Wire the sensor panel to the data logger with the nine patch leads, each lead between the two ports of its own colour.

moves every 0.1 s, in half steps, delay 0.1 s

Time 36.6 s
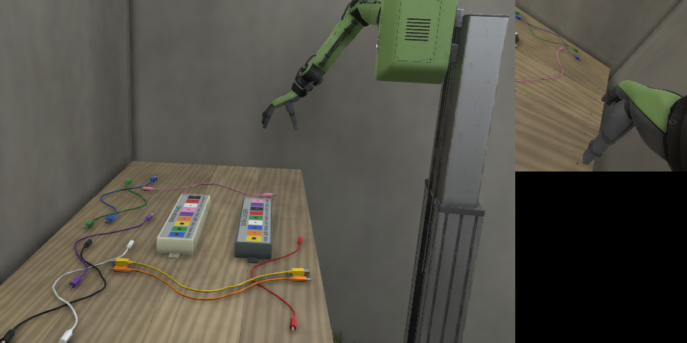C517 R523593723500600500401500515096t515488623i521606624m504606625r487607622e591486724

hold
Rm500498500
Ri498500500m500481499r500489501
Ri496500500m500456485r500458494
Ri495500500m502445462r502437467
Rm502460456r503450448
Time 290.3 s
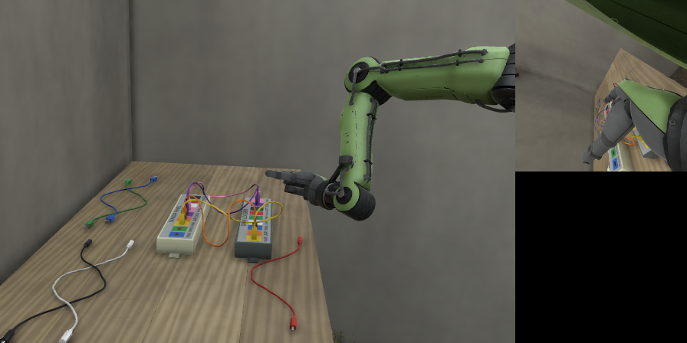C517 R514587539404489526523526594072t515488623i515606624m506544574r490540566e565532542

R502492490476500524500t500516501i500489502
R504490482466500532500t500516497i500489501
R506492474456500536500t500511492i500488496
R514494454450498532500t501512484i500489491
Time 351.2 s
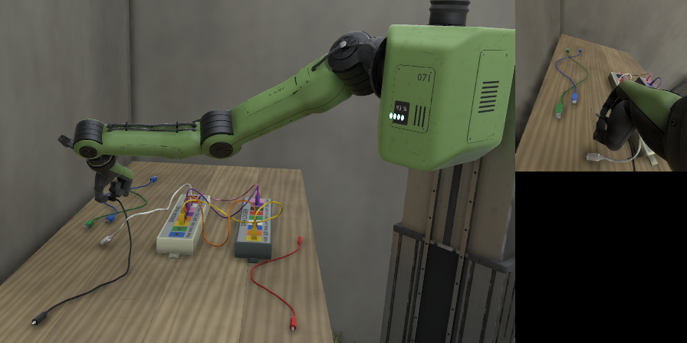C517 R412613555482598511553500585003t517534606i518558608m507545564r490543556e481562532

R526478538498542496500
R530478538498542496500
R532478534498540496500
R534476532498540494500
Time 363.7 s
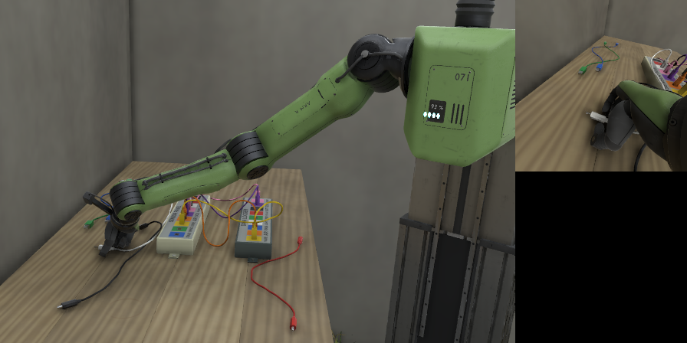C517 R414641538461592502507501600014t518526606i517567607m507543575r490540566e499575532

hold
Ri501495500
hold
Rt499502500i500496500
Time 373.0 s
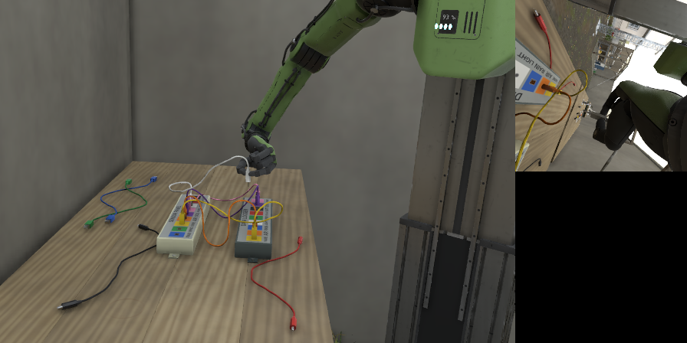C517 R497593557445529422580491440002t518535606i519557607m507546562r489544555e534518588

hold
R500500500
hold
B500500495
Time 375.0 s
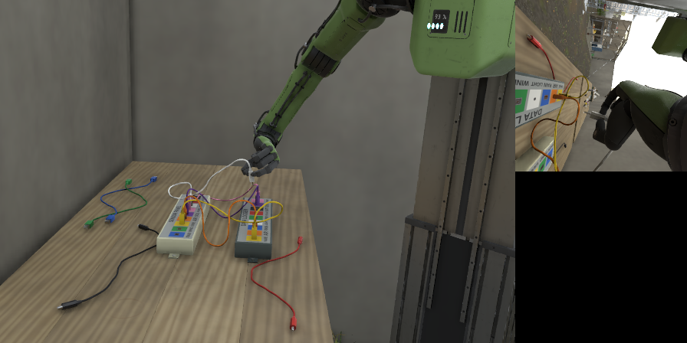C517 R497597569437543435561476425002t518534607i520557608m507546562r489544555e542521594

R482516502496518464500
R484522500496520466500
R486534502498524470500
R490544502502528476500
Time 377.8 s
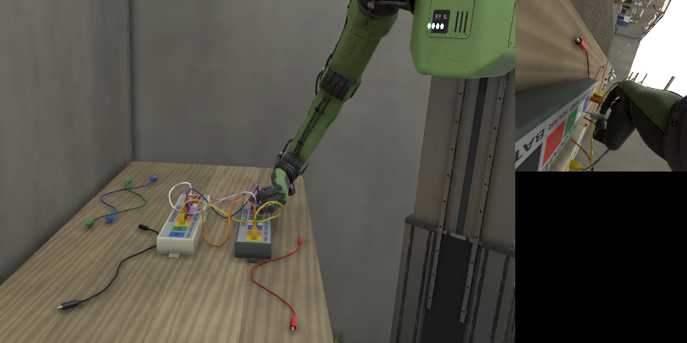C517 R501619567417537459543498410002t519534607i520557608m507546562r489544555e555536586

R498508498
R500508498500504502500
R500510500500504502500
R500510500500504500500
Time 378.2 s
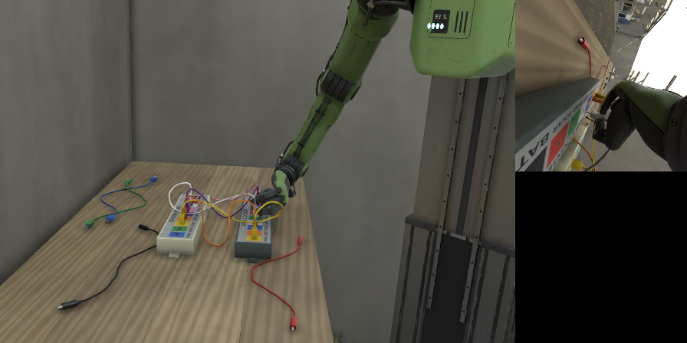C517 R501621567415537461541499409002t519534607i520557608m507546562r489544555e555537586

R500508500
R500504500500502500500
hold
hold
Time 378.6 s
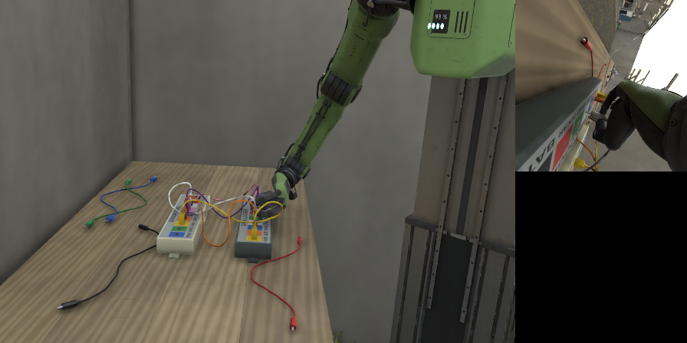C517 R501622567415537463539499408002t519534607i520557608m507546562r489544555e555538584

R500488500500494500500
R500476500500490500500
R500482500500492500500
hold
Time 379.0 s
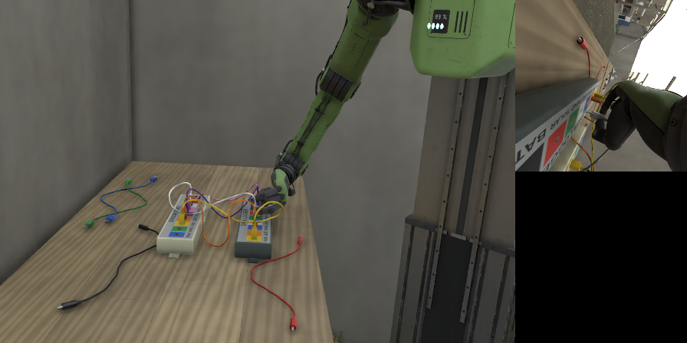C517 R501619567417537459544499410002t519534607i520557608m507546562r489544555e555536586

R502498498
hold
R500498500
R496492502496500496500
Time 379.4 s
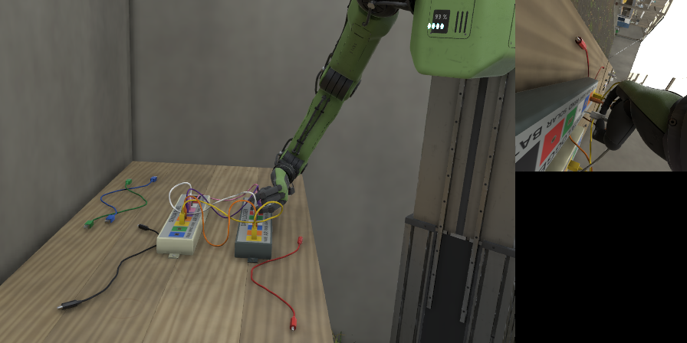C517 R501619567417537459544499410002t519534607i520557608m507546562r489544555e555535587

R492486504492500490500
R486486504488502484500
R482488504484504480500
R480490506484508478500
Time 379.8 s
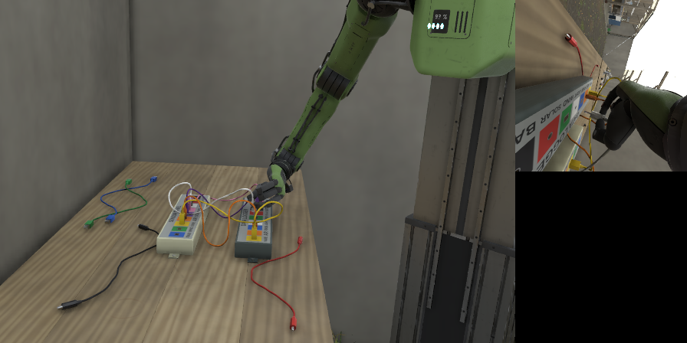C517 R499616568420541457543489410002t519534607i520557608m507546562r489544555e553534587

R480492506484510476500
R480494508482510474500
R480494506484512474500
R480498506486512476500
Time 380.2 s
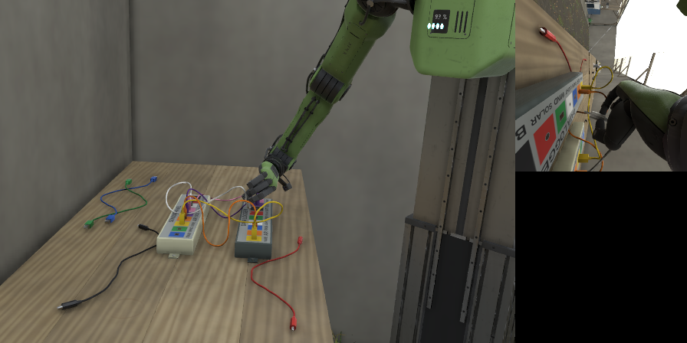C517 R495615569425550456532470410002t519534607i520557608m507546562r489544555e548537584

R482498506486512478500
R486498504488510482500
R490500502492508486500
R494500502
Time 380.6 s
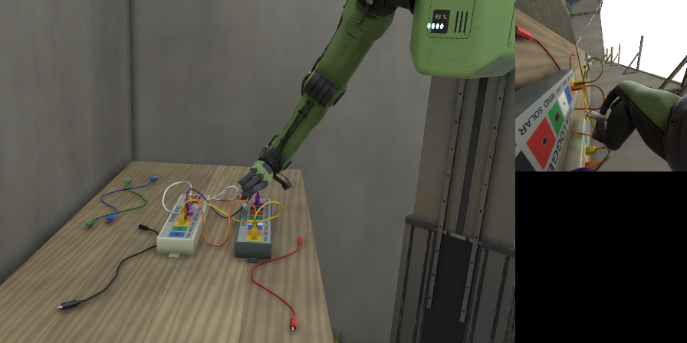C517 R492615571430557457520457412002t519534607i520557608m507546562r489544555e545539581

hold
R500500500500500500500
hold
R504500498502498502500
R516504494512490518500
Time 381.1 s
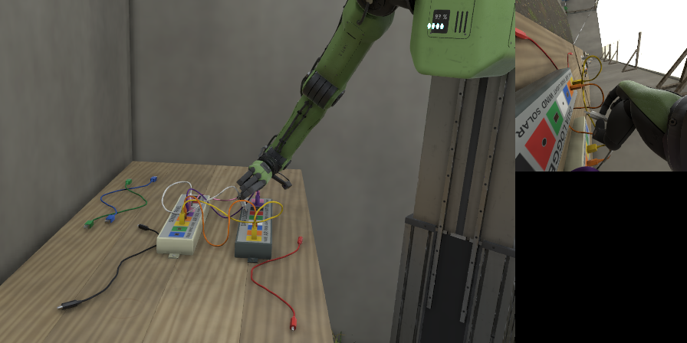C517 R491615571431558457518456412002t519534607i520557608m507546562r489544555e544540580

R528506492522484536500
R532508490524482540500
R530508490522486536500
R526510492520488530500
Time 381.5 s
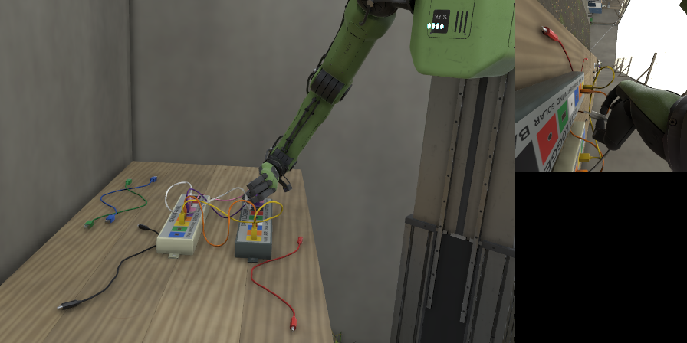C517 R496616569423547457536476410002t519534607i520557608m507546562r489544555e549537584

R522510492518490524500
R518510494514494520500
R514510496512496516500
R508508496508498510500
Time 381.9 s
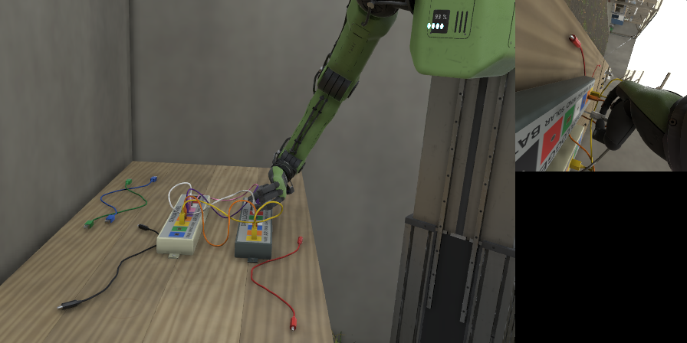C517 R501618567418538458543495410002t519534607i520557608m507546562r489544555e553535586

R506508498506500504500
hold
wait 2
R498502498
R498506498500502502500
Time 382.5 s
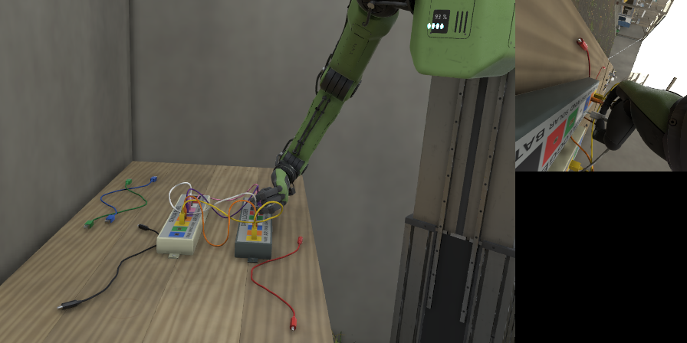C517 R502619567417537460543500410002t519534607i520557608m507546562r489544555e555535587

R498508498500504502500
R500510500500504500500
R500508500
R500508500500502500500
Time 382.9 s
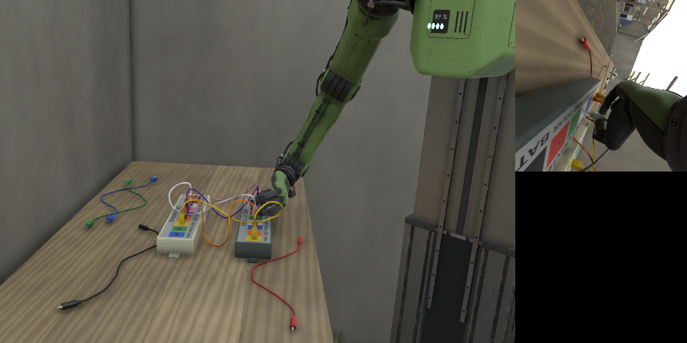C517 R501621567415537462541500409002t519534607i520557608m507546562r489544555e555537585

R500506500500502500500
hold
hold
R500488500500494500500
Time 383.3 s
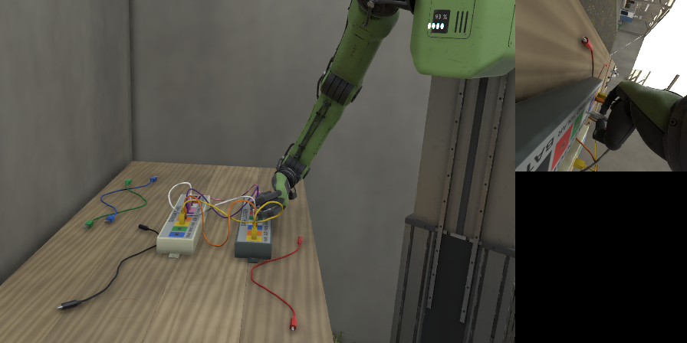C517 R501622567415537463540500408002t519534606i520557608m507546562r489544555e555538584

R500476500500490500500t503510495
R500482500500492500500t502509495
hold
Rt501509496
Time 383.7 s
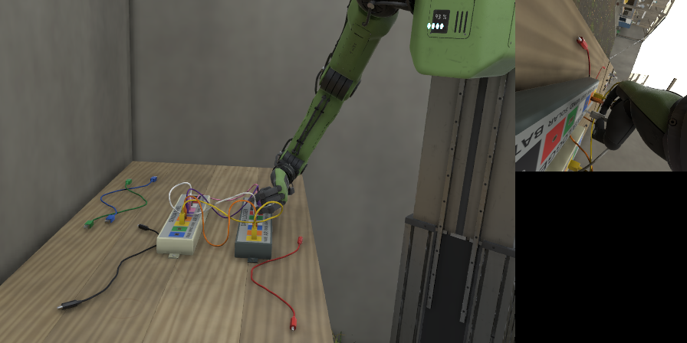C517 R501619567417537459544500410002t520534606i520557608m507546562r489544555e555535587

hold
hold
R502504502506498502500
R504508504510498506500
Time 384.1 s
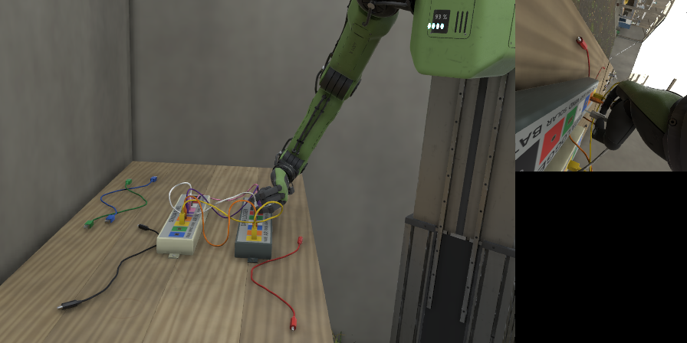C517 R501619567417537459544500410002t520534606i520557608m507546562r489544555e555535587

R504508504508500504500
R502510502502504500500
R502510500500504500500
R500508498
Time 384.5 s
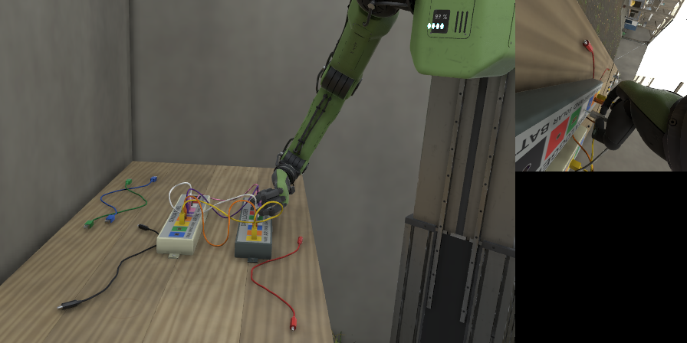C517 R502621568416537461544506410002t520534606i520557608m507546562r489544555e555535587

R500506500500502500500t501510496i500491495
Rt502512494i501489493r501500501
Rt503514493i502488493
Rt504515492i503486492
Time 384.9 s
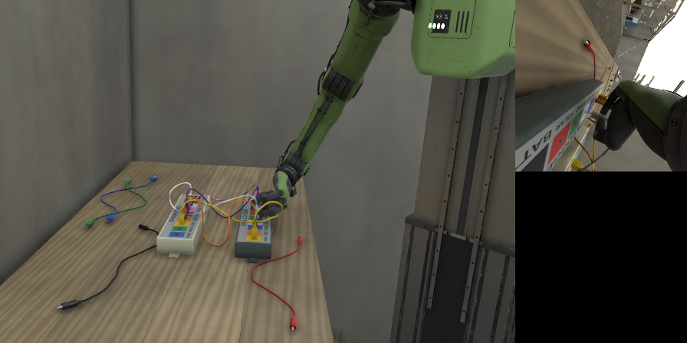C517 R502621567415537462542506410001t518535606i518557608m507546562r489544555e556536586

R498500500t504518490i503484490
R496492498500496500500t504519489i504483489
R496486496500492500500
R496488496t503517491i503485490
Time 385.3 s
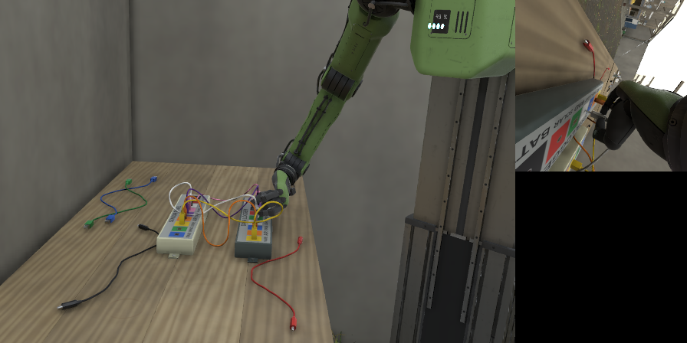C517 R502620567416537461544506410001t519535606i519557607m507546562r490544556e556535587

Rt502512494i502489494r499500499
Rt501508497i501492496
hold
hold
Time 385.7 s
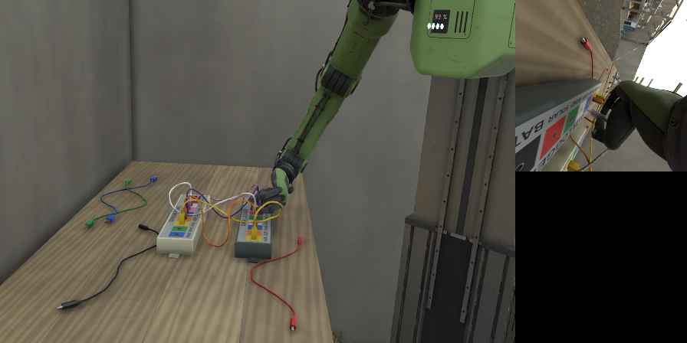C517 R501619567416537460546506411001t520535606i518557608m507546562r489544555e555533588

hold
R500490502498496498500
R498478502494494494500
R494474504490494488500
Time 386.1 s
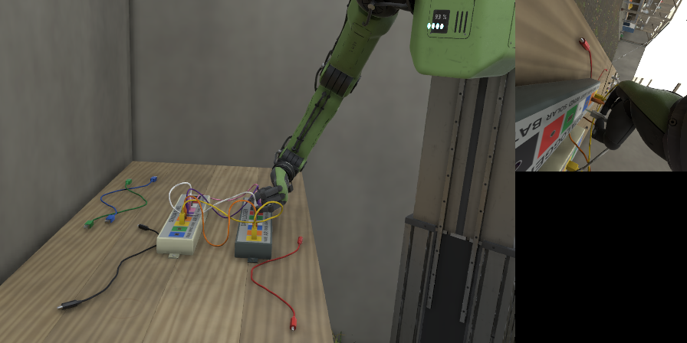C517 R501618567418538458547504412002t520535607i518557608m507546562r489544555e555533589

R492476506488498480500
R490478506488500474500
R488480506488502472500
R490484506488504472500
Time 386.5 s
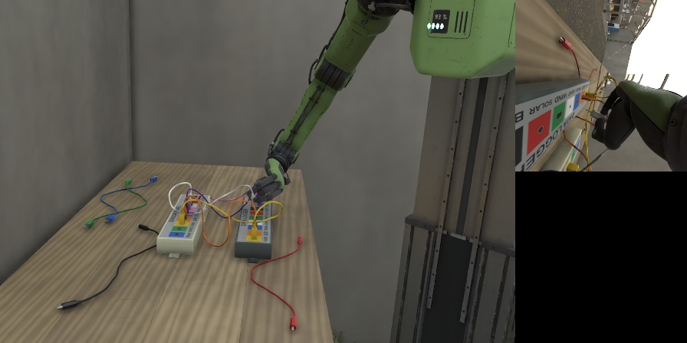C517 R500613568425546453547489413002t520535607i518557608m507546562r489544555e551529591

R490488504488506472500
R490490504488506472500
R490492504490506474500t500509495i502492495
R492494504494506478500
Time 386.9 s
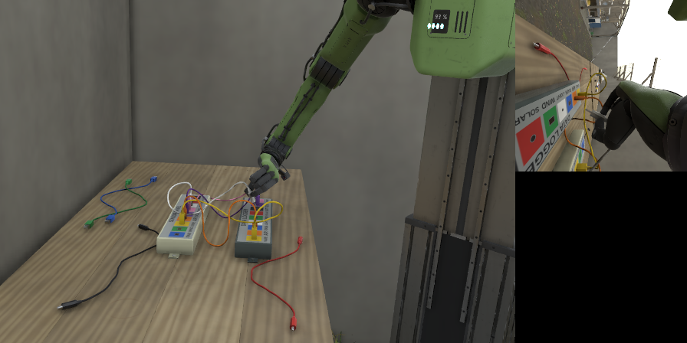C517 R498611569434557452539471413002t520535607i518557608m507546562r489544555e548528591

R496498502496504484500
R498498502498502492500
Rt499508496
R500500500
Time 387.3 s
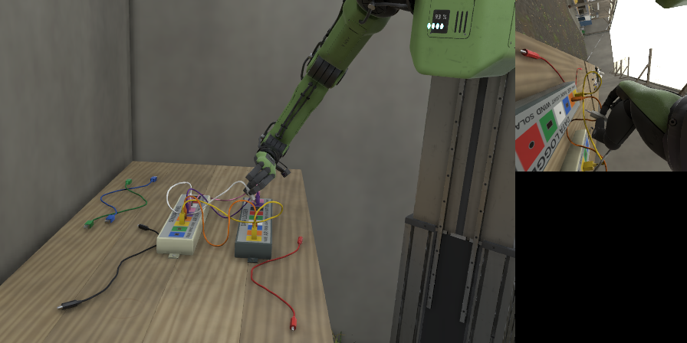C517 R497611570438562452534465412002t520535606i519557608m507546562r489544555e546528591

R500500500500500500500
hold
R502502498500500504500
R508508496506496520500
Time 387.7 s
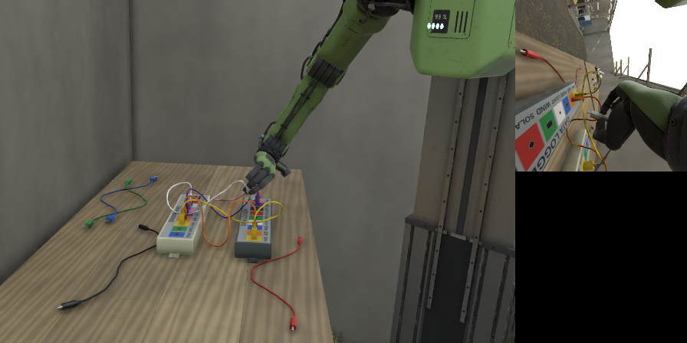C517 R497611570438562452534465412002t518535606i519557608m507546562r489544555e546528591

R514516492512494536500
R516518492514494540500
R514518492514494536500
R512520492514496530500
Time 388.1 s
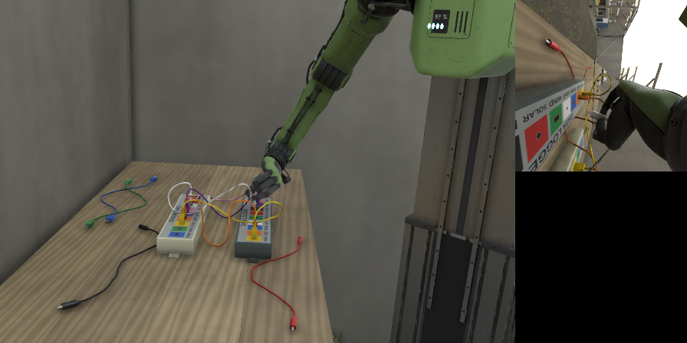C517 R499613568426549454544483412002t518535606i519557608m507546562r489544555e549530590

R510520494512498526500
R508518494510500520500
R506516496508502516500
R504516496506502510500
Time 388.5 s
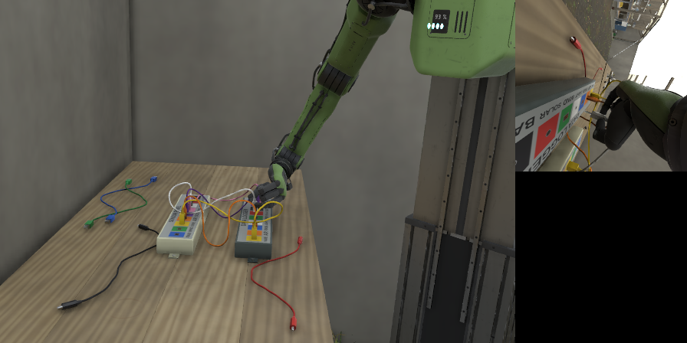C517 R501617567419539457546499411002t518535606i519557608m507546562r489544555e553532589

R504516498506504504500
hold
hold
R500500500500500500500
